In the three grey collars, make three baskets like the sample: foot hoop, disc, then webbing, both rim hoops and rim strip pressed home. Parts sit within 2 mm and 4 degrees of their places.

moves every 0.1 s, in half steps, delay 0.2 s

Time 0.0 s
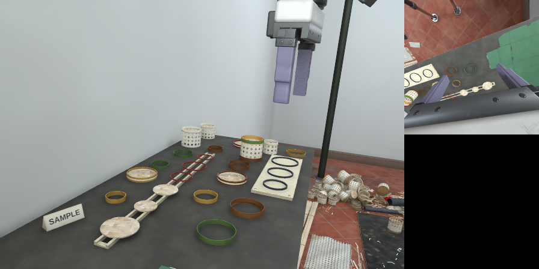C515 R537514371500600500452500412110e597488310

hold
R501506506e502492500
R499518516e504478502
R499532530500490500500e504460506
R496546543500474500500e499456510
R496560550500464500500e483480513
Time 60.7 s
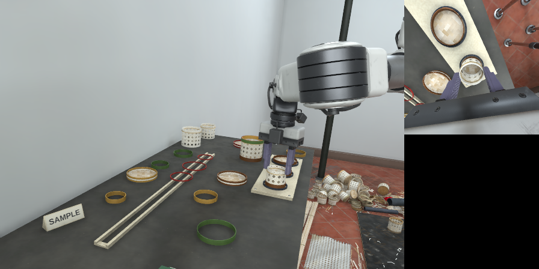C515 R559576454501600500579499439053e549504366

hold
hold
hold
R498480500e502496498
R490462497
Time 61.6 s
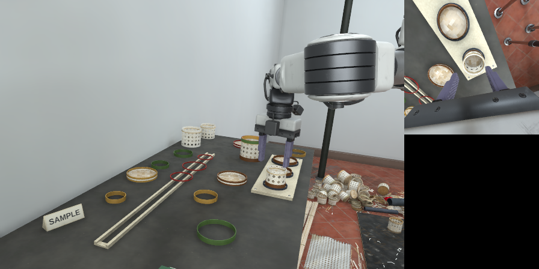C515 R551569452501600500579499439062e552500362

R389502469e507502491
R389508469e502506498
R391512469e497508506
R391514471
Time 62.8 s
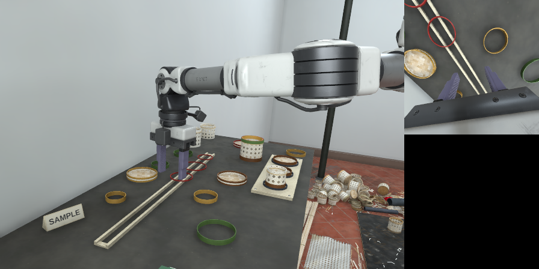C515 R481575434500600500579500439059e545504371

R401524474
R414520477
R437516485
R457512492
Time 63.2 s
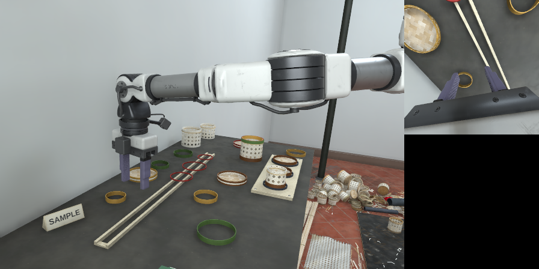C515 R462578428499600500579501439059e540507381

R478506496
hold
hold
hold
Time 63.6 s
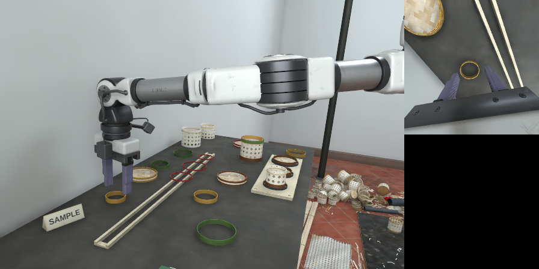C515 R454580426498600500579501439059e537509391

hold
R496508502
R492516503
R494520502
R498518500
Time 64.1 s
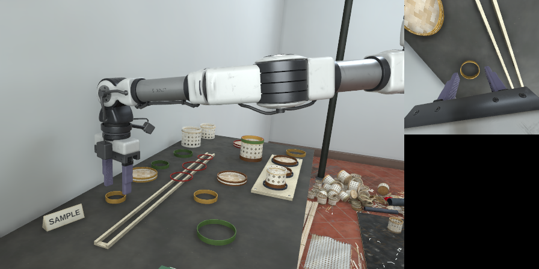C515 R453581427498600500579502439059e536510392

R500516500
R500512500
hold
hold
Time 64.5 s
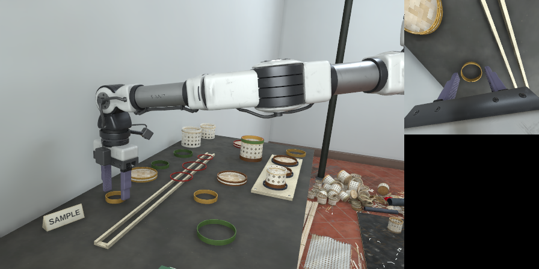C515 R452584427498600500579502439059e536511393

R500500500500500500482
hold
hold
hold
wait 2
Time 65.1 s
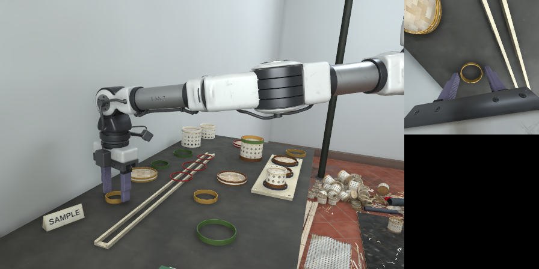C515 R452585427498600500579502439049e536512393

hold
hold
R508484501500500500490
R519466506
R543452512
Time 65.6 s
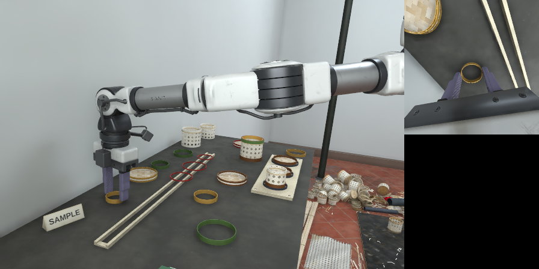C515 R453584427498600500579502439048e537511392

R572450520
R592456522e534480423
R601464526e534484431
R605472529
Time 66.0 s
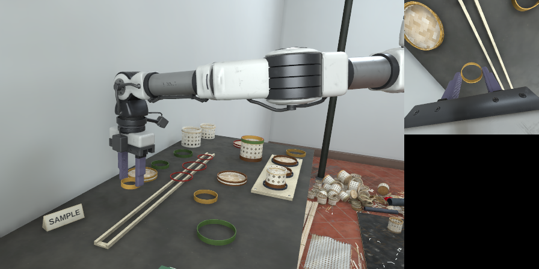C515 R467575431498600500579502439048e541506379

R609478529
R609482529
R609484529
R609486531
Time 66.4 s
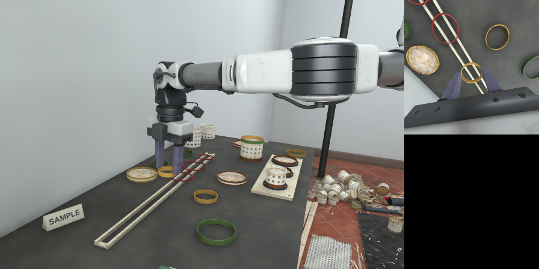C515 R490570437499600500579501439048e548502367

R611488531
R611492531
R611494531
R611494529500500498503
